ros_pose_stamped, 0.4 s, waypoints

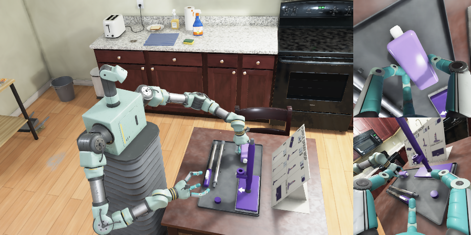R 479 13 953, 57 81 -12, 29 -34 -89, 90, tips 0 -53 146, 46 27 146, -46 27 146. L 561 468 807, 17 5 -98, 94 28 17, 41, tips 0 43 146, 6 -20 138, -6 -20 138. Base. Camera 941 -944 2166, -41 69 -59, 89 46 -8
right_pose: {position: {x: 0.4793, y: 0.0127, z: 0.9534}, orientation: {x: -0.748, y: 0.060, z: -0.335, w: 0.571}}
right_gripper: {position: 0.0897}
right_thumb: {thumb_x: 0.0000, thumb_y: -0.0531, thumb_z: 0.1465}
right_index: {index_x: 0.0455, index_y: 0.0266, index_z: 0.1463}
right_middle: {middle_x: -0.0455, middle_y: 0.0266, middle_z: 0.1463}
left_pose: {position: {x: 0.5609, y: 0.4676, z: 0.8069}, orientation: {x: 0.596, y: 0.798, z: 0.071, w: 0.051}}
left_gripper: {position: 0.0408}
left_thumb: {thumb_x: 0.0000, thumb_y: 0.0434, thumb_z: 0.1463}
left_index: {index_x: 0.0063, index_y: -0.0200, index_z: 0.1378}
left_middle: {middle_x: -0.0061, middle_y: -0.0200, middle_z: 0.1379}
base: {forward: 0.0000, left: 0.0000, turn_left: 0.000}

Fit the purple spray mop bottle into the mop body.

right_pose: {position: {x: 0.4792, y: 0.0126, z: 0.9534}, orientation: {x: -0.747, y: 0.060, z: -0.335, w: 0.571}}
right_gripper: {position: 0.0901}
right_thumb: {thumb_x: 0.0000, thumb_y: -0.0530, thumb_z: 0.1460}
right_index: {index_x: 0.0450, index_y: 0.0265, index_z: 0.1465}
right_middle: {middle_x: -0.0450, middle_y: 0.0265, middle_z: 0.1465}
left_pose: {position: {x: 0.5496, y: 0.4430, z: 0.8467}, orientation: {x: 0.570, y: 0.818, z: 0.055, w: 0.061}}
left_gripper: {position: 0.0268}
left_thumb: {thumb_x: 0.0000, thumb_y: 0.0213, thumb_z: 0.1413}
left_index: {index_x: 0.0152, index_y: -0.0091, index_z: 0.1409}
left_middle: {middle_x: -0.0149, middle_y: -0.0082, middle_z: 0.1409}
base: {forward: -0.0001, left: 0.0000, turn_left: 0.000}
